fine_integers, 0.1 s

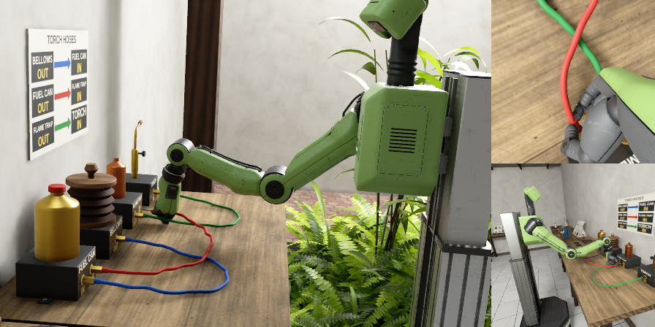R 665 -293 27, 52 -60 -60, -19 60 -77, 1, tips 19 35 107, 18 56 108, 7 45 63, -10 43 55. Base. Camera 256 1409 558, 9 -97 -21, -99 -11 6
66536,-29335,2749,-5708,24257,-10980,111,1858,3459,10687,1848,5636,10796,666,4505,6252,-985,4329,5543,0,0,0

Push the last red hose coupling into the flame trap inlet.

66682,-29315,2830,-5705,24260,-10978,0,1833,4171,10295,1952,4887,10416,677,4428,6317,-984,4336,5544,0,0,-2
